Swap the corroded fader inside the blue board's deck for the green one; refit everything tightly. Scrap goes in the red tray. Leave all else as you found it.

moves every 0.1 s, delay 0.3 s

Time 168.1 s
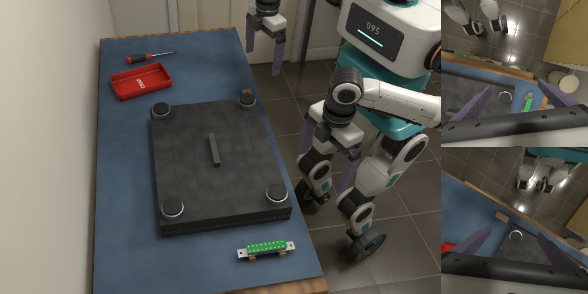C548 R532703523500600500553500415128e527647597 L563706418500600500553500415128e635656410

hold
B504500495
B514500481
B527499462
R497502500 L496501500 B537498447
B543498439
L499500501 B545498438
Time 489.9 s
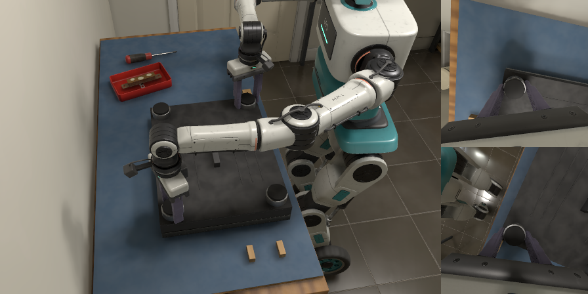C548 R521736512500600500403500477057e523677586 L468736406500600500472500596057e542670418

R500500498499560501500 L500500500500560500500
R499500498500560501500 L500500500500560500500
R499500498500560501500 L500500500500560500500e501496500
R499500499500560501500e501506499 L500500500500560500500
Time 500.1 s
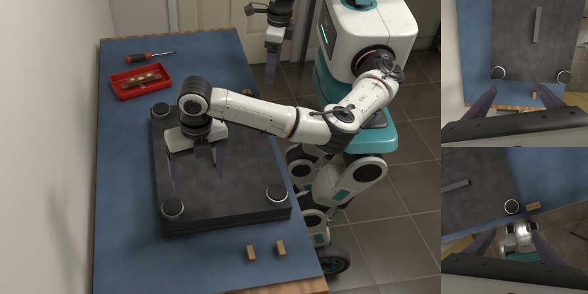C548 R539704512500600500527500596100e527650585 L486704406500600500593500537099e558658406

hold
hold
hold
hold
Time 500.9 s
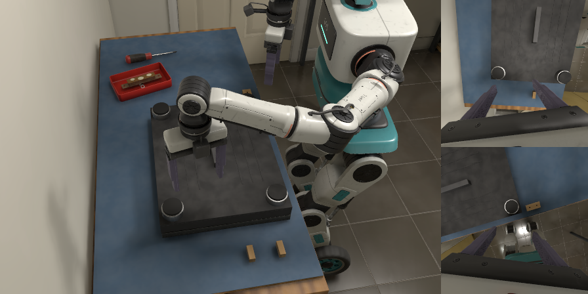C548 R539704512500600500527500596100e527650585 L486704406500600500593500537099e558658406

hold
hold
hold
hold
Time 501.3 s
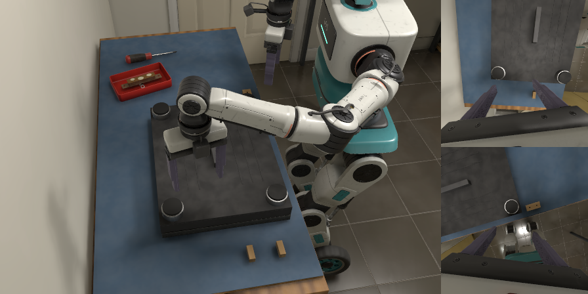C548 R539704512500600500527500596100e527650585 L486704406500600500593500537099e557658406

done
